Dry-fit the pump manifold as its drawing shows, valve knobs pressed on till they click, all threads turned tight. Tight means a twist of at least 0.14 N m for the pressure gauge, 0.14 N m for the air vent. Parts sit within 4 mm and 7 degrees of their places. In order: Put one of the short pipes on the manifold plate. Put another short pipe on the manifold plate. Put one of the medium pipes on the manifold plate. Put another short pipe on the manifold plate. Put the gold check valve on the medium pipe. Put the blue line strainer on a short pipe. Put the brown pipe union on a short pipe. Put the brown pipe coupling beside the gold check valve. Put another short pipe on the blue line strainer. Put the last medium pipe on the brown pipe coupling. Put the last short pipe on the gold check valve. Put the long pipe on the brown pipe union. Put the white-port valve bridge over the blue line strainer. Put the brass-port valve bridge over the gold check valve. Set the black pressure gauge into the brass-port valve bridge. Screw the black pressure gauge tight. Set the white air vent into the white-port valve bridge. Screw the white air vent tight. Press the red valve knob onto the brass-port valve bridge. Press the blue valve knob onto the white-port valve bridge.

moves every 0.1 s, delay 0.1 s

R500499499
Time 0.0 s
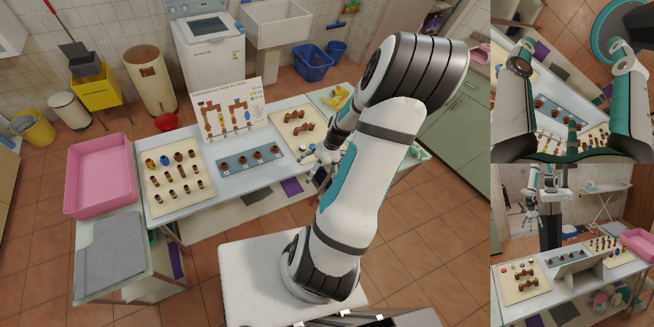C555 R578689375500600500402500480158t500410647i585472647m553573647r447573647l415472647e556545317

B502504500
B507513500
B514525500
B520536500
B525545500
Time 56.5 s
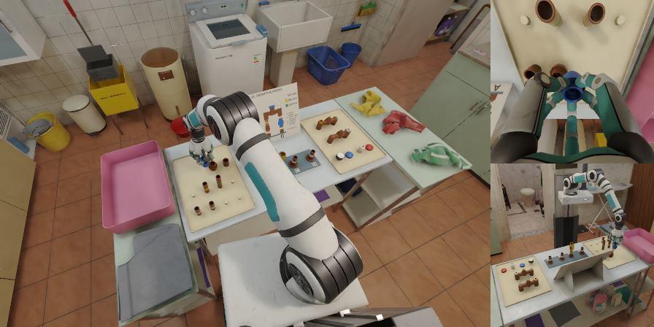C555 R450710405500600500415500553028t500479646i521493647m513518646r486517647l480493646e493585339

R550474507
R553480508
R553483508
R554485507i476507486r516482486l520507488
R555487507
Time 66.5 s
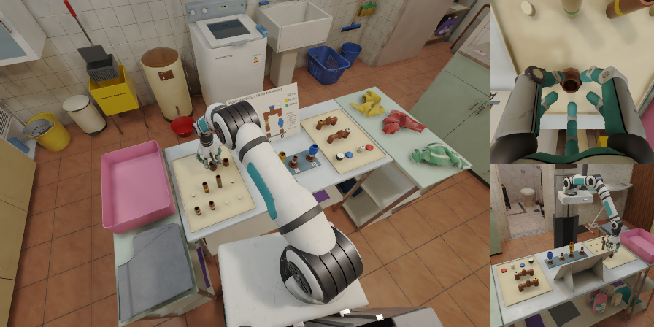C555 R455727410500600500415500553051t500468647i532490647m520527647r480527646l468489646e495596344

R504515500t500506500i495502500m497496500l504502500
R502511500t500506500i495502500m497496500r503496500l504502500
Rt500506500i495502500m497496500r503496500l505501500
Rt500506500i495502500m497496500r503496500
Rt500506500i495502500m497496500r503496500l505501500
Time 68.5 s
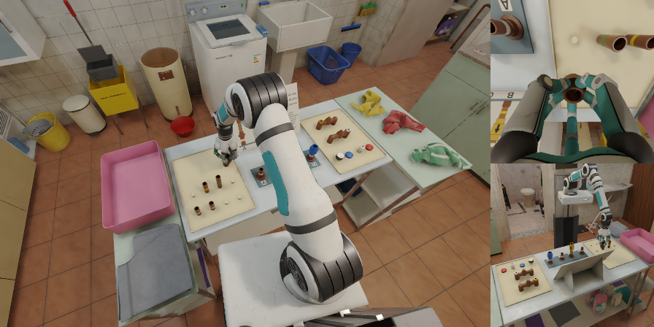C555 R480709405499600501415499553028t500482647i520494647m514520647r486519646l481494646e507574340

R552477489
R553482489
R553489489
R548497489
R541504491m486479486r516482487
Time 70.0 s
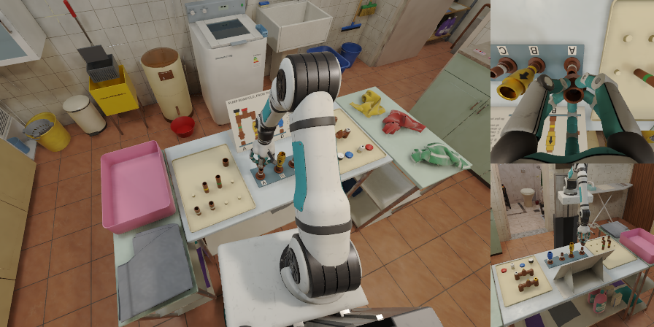C555 R519708397500600500415500553028t500482647i520494647m514520647r486519646l481494646e528562339

R503518500
R502513500
R501510499
R500510498
R500509499
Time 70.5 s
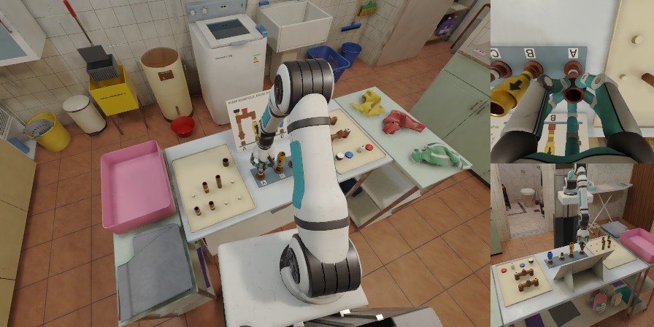C555 R520716397500600500415500553028t500482647i520494647m514520647r486519646l481494646e528567342

R501508499i478509486r517482487l519507488
R501505499
hold
hold
R501500500t500509496i488504494m492489494r509491495l510503495
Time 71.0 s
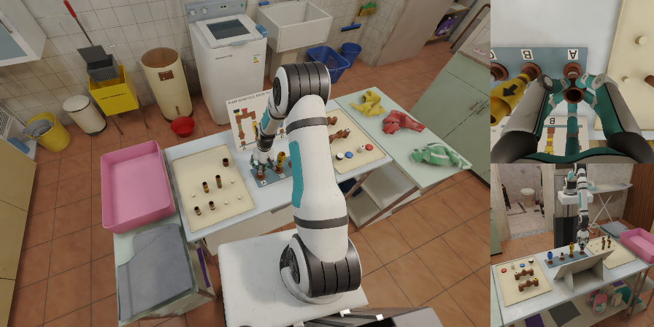C555 R520719397500600500415500553028t500482647i520494646m514520647r486519646l481494646e528569344

R501499500t500501500i499500500m500499500r500499500l501500500
R501499499t500499500i501500500m500501500r500501500l499500500
R501498499
Rt500499499i500500499m500500499r500500499l500500499
R501496499i500500499m500500499r500500499l499500499
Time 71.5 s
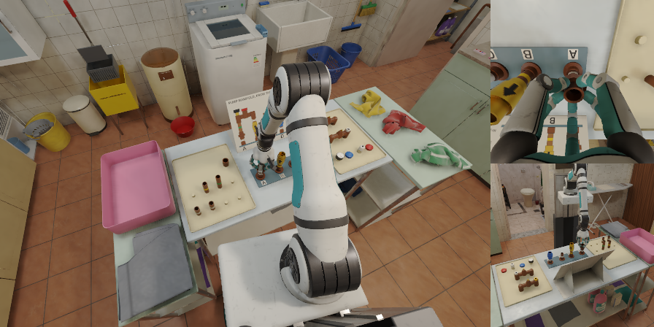C555 R520718397500600500415500553033t500480647i523494647m515522647r485521647l479494646e528569343

R500488499t500495499i504499499m503503499r497503499l495498499
R498479500t500490499i508497499m505506499r495507499l491497500
R488475504t500488500i510496500m506508500r493509500l489496501
R475476510r495506500
R464484515i503498501m502502501r498503501l496498501
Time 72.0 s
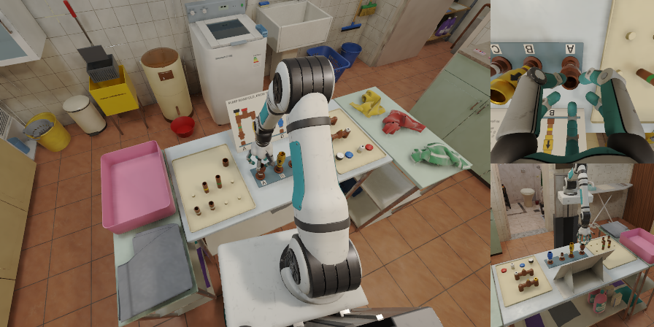C555 R516710398500600500415500553051t500469646i531490646m520528646r479528646l470491646e527564340

R457494518m500499500r501500500
R455504519m499498500r501498500
R455510519r502498500
R457515518m499499500r501498500
R458518517
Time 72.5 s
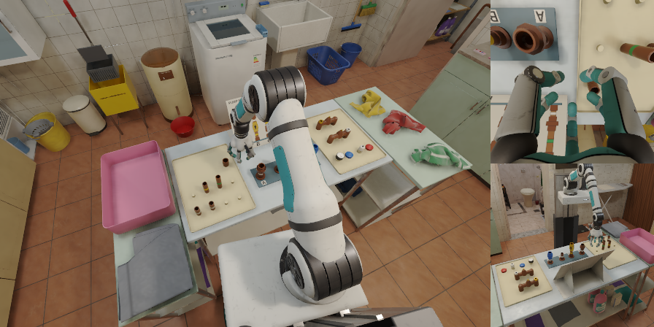C555 R493710409501600500415501553053t500466647i532489647m521528647r480528646l467489647e516571342

R460520516
R463522515
R474525511
R485526506
R494521503
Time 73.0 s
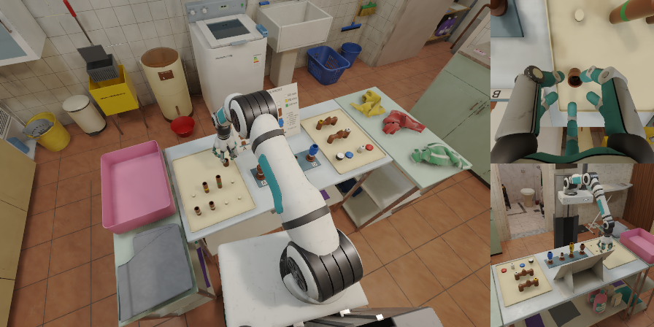C555 R474723416501600499415501553052t500466647i532489647m520528647r480527646l467489647e505590347

R499513500
R501506499
R501501499
hold
hold
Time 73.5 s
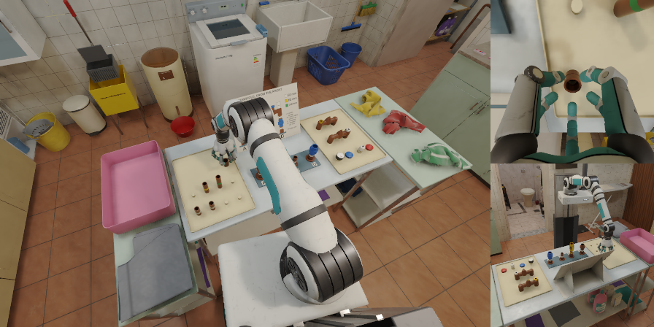C555 R473729417500600500415500553052t500466647i532489647m520528647r480527646l467489647e503596349

R501507499t500504500i496502500m498497500r502498500l503501500
R501514498t500505500i495502500m497496500r503497500l505502500
R501515498t500505500i495502500m497496500r503497500
R501510499t500505500i495502500m497496500r502496500l505502500
R501505499t500505500i495502500m497496500r502496500l505501500
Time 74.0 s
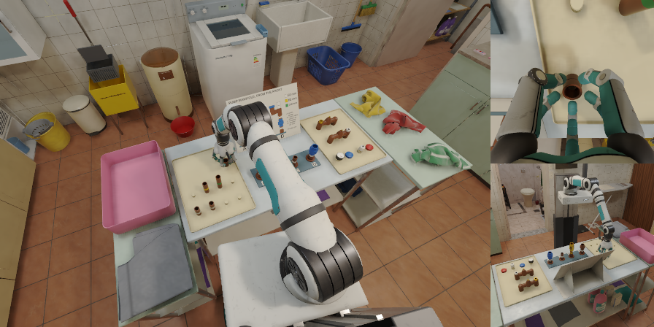C555 R473734417500600500415500553042t500472647i527491647m517523647r483524646l472491647e503601349

Rt500505500i494502500m497496500r502496501l505501500
Rt500505500i494502500m497496500r503497500l505501500
Rt500505500i494502500m497496500r503496500l505502500
Rt500505500i494502500m497496500r504495500l505502500
Rt500503498i495501497m497496498r503496498l504501498
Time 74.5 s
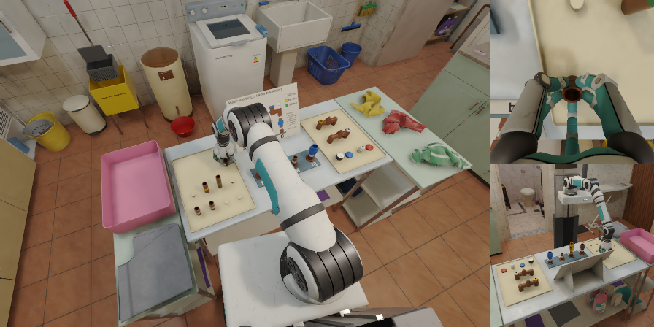C555 R473735417500600500415500553032t500478647i521493648m514519647r485520647l478493647e503601350

Rt500509495i486504492m492489493r508489493l512504493
Rt500515491i479507486m487483487r513483487l520506487
R501498500t500516491i477507486m486481487r514481487l522507487
R504489499m487482487
R508478499
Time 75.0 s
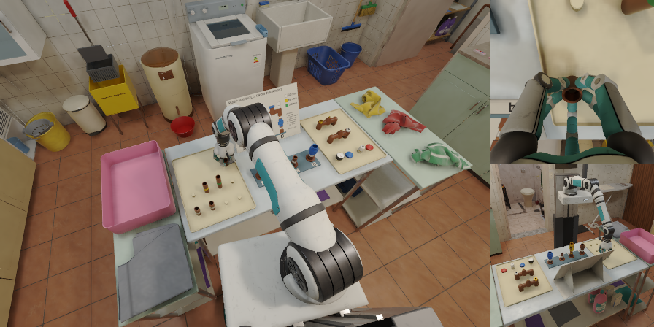C555 R473735417500600500415500553028t500479646i520494647m513518646r486519646l479493646e503601350

R519468500l520508488
R531463499
R539461499
R542462499
R545465499
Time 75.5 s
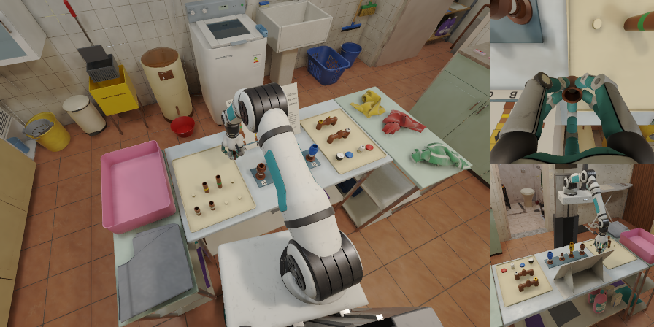C555 R489715417500600501415499553028t500479646i520494647m513518646r486519646l479493646e513581347

R548468499
R551472499
R552475499
R553478499
R554480499
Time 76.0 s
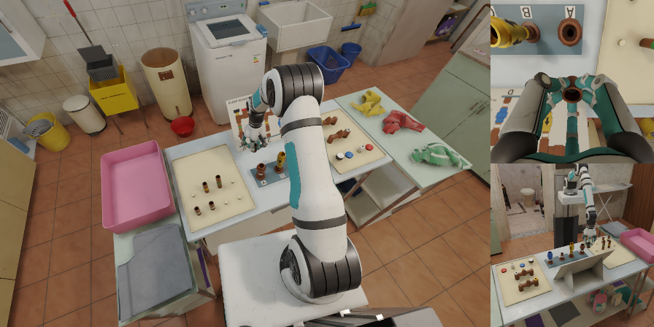C555 R513701416500600500415499553028t500479646i520494647m513518646r486519646l479493646e524570343

R555483499
R555485499
R555488499
R556491499i477505486
R554499498
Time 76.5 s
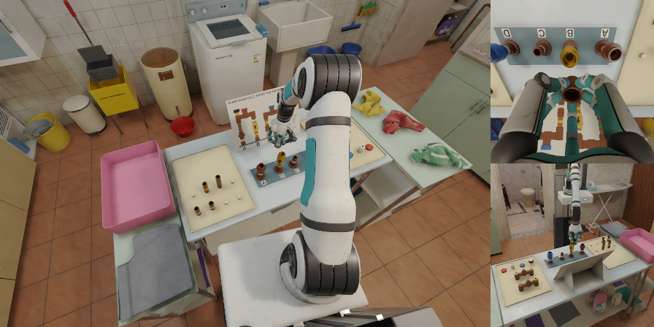C555 R545693416499600500415500553028t500479646i520494647m513518646r486519646l479493646e542563340

R550507499
R539519499
R528527499
R517528499
R510524499
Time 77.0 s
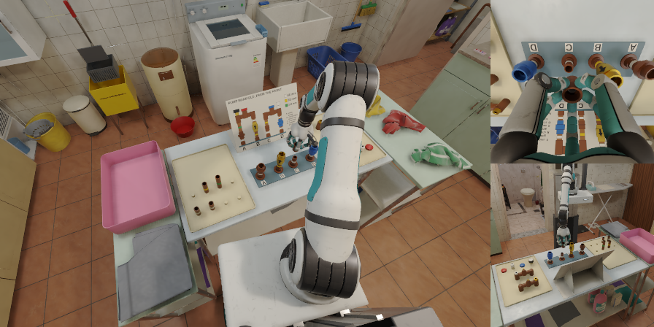C555 R564704416499600500415500553028t500479646i520494647m513517646r486519646l479493646e551570344

R504517498
R502510499
R500504499
R500501499
hold
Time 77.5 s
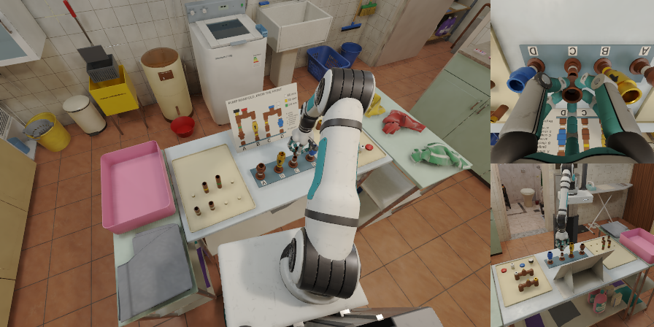C555 R566710416500600500415500553028t500479646i520494647m513517646r486519646l479493646e552574346

hold
hold
hold
R499499499
Rr514483487l520507488
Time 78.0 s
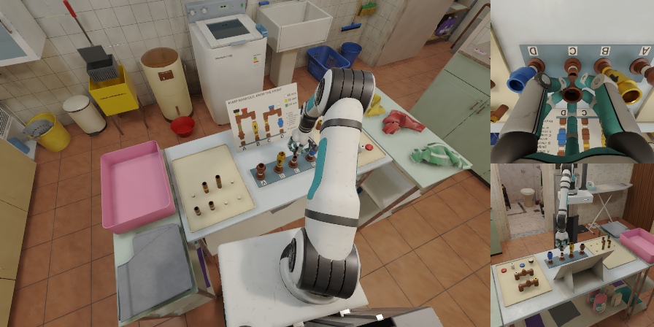C555 R566710416500600500415500553028t500479646i520494647m513517646r486519646l479493646e552574346

R499499499
hold
hold
hold
R500509499
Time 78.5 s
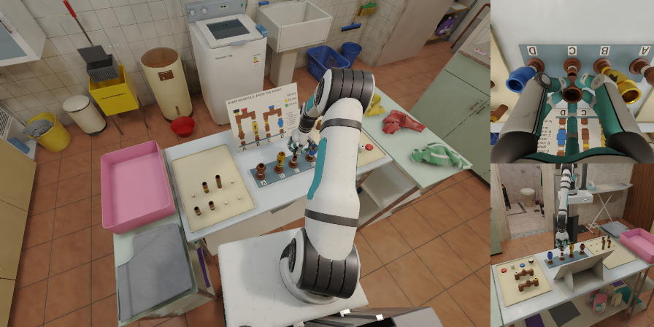C555 R565710416500600500415500553028t500479646i520494647m513517646r486519646l479493646e552574346

R500518499
R500518498
R500513498
R500511499
R500510499
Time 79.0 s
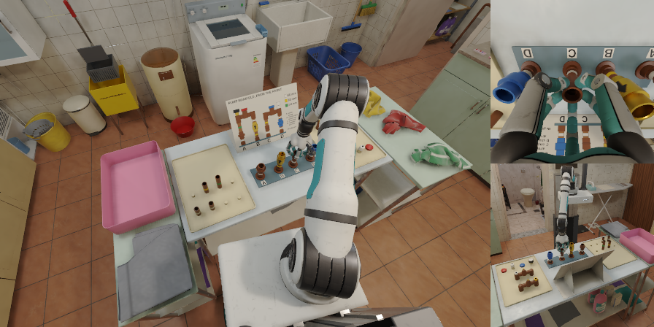C555 R565718415500600500415500553028t500479646i520494647m513517646r487519646l479493646e553579348

R500509499
R500508499
R500504499
hold
hold
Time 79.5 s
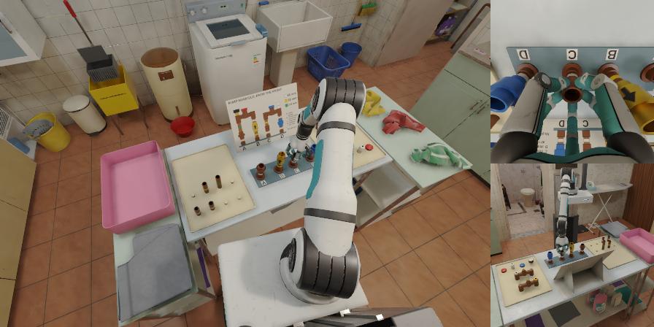C555 R565722416500600500415500553028t500479646i520494647m513517646r486519646l479493646e553582350

Rt500512494i482504490m489487491r510486492l515505492
R500499499t500504498i494501497m496495497r504495497l505502497
R500498499t500499500i501500500m501500500r500501500l499500500
hold
R500497499m500500499r500500499
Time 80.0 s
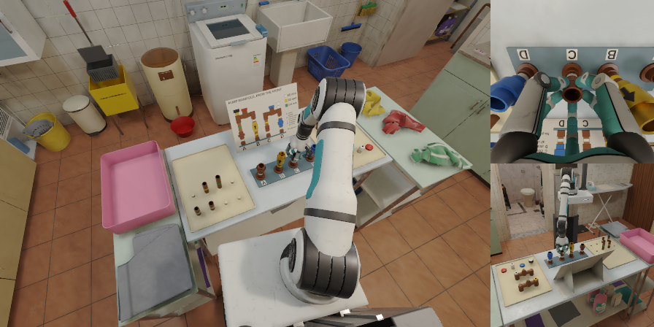C555 R565722416500600500415500553031t500478647i522493647m514519647r486520646l478492646e553582350

R500495499t500499500i500500499m500500499r500500499l499500500
R500486499t500497500i502499500m501502500r498502500l497499500
R498476498t500493499i508497499m503506500r496505500l493498500
R492464494l494498500
R485457490t500496500i505498500m502503500l497499500
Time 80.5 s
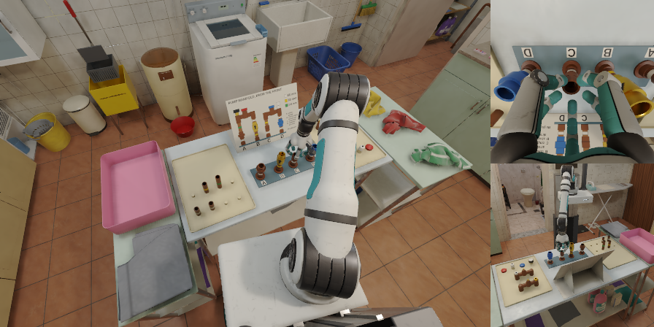C555 R564714415500600500415500553040t500473646i526492646m516522646r483524646l473491646e552578348

R479456486r500500501
R474461483
R467470479i499500500
R460479476
R456487473
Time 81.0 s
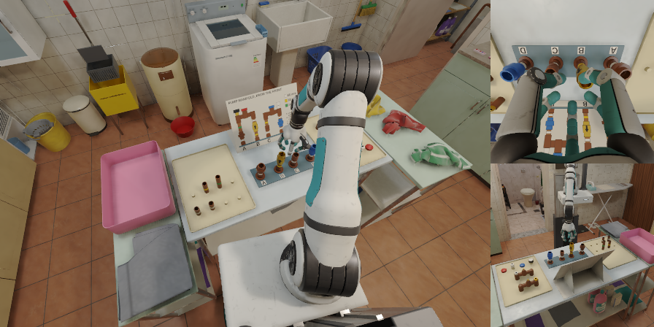C555 R548694405500600501415500553044t500470646i529491646m518524646r482525647l472491646e542557335

R455492472
R456497472
R456499472
R456501472
R456503472
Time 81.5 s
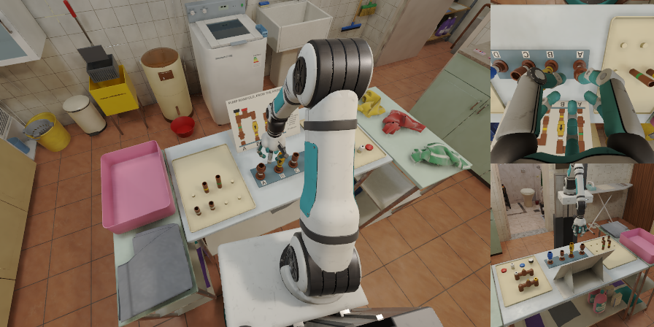C555 R526692392501600500415500553044t500470646i528491646m518524646r482525647l472491646e533551328

R456504472
R456504472
R456505472
R456506472
R456507472
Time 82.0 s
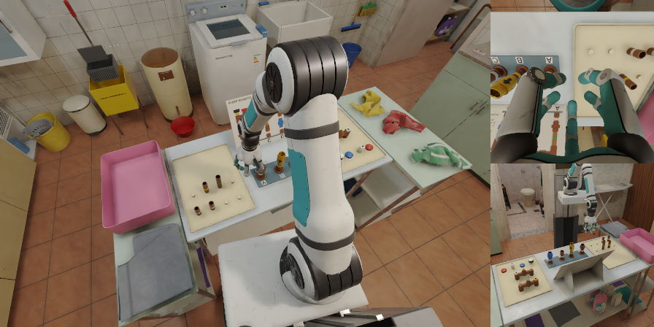C555 R498695376501600500415500553044t500470646i528491646m518524646r482525647l472491646e519548322

R457509472
R458511473
R458512473
R459516474
R460520475
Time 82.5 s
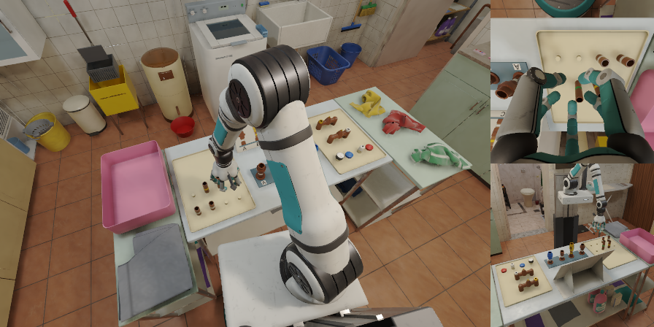C555 R477701363501600500415501553044t500470646i528491646m518524646r482525647l472491646e508550319

R466528478
R473534482
R480535487
R487531490
R494522494
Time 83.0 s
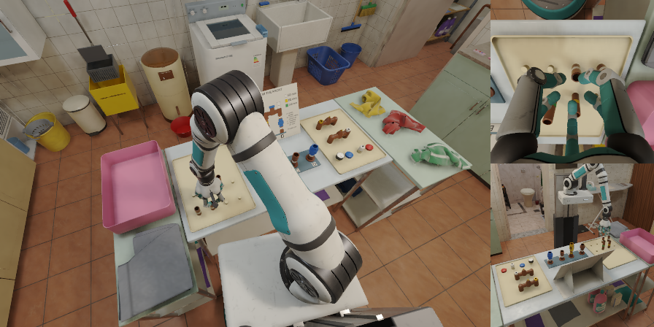C555 R461718353501600500415501553044t500470646i528491646m518524646r482525647l472491646e492562321

R499514498
R501507499
hold
hold
hold
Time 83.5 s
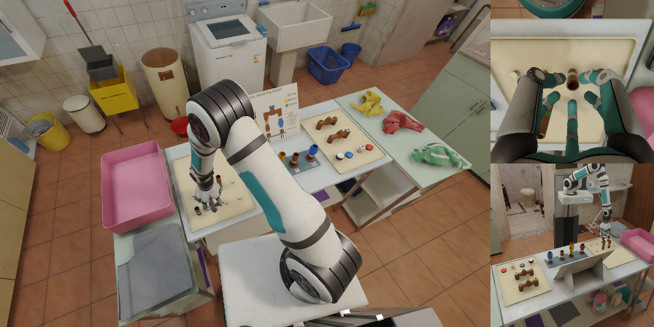C555 R460724353500600500415500553044t500470646i528491646m518524646r482525647l472491646e488567323

hold
R502499500
hold
hold
hold
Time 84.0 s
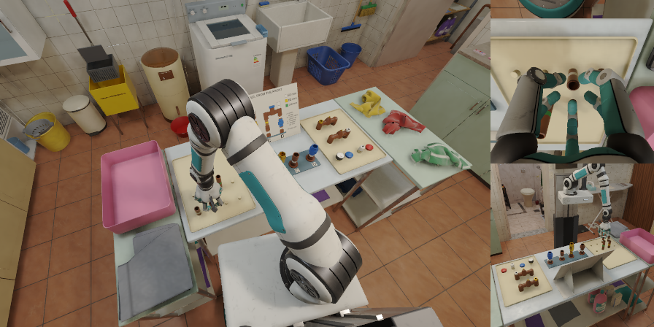C555 R460724353500600500415500553044t500470646i528491646m518524646r482525647l472491646e488567323

R501508499t500503500i497501500m498498500r502496499l503501500
R501516499t500504500i496502500m497497500r503495499l504502500
R501517499t500504500i496502500m497497500r503496500
R501512500t500504500i495502500m497496500r503497500l504501500
R502506499t500504500i495501500m498496500r503497500l504501500
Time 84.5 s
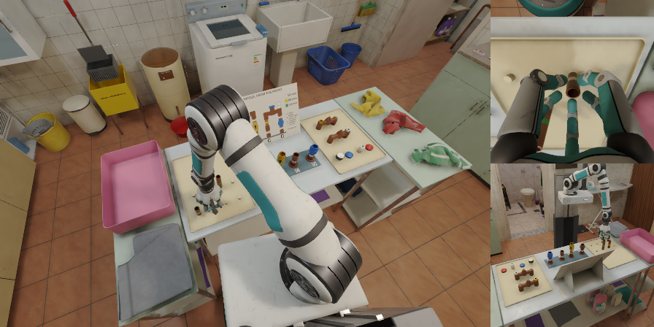C555 R460730353500600500415500553034t500475646i524492647m515521646r485520647l476492646e486573326

Rt500504500i495501500m498496500r503496500l504501500
R501499499t500504500i495501500m497496500r503496500l504501500
Rt500504500i495502500m497496500r503496500l504501500
Rt500504500i495502500m497496500r503496500l505502500
Rt500505500i499501500m497496500r500499500l505502500
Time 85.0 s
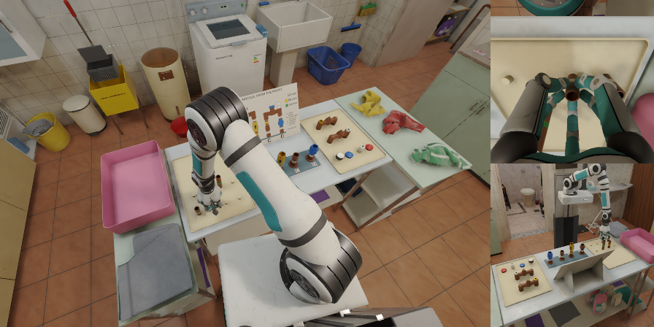C555 R460731353500600500415500553023t500481647i518494647m512516647r489516647l481494647e486573326

Rt500499500m500500499r500500499l505502500
Rt500503498i493502496m496495496r504494496l505501497
R501498499t500509495i484505492m491488492r510487492l512504493
R501490499t500511494i482506490m490486491r511486491l514505491
R503479500r510488492
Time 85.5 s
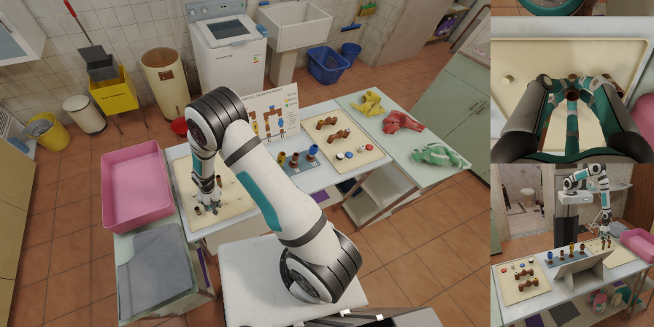C555 R460729353500600500415500553020t500482646i517494647m511514646r489514646l484494646e486572325

R511470505
R521465511m490488492
R531466517t500510495m490487492r511487492l514505492
R538470521t500511495i482506490m489486491r512487491l515505491
R543475523t500512493i480506488m488484489r513485489l517506489
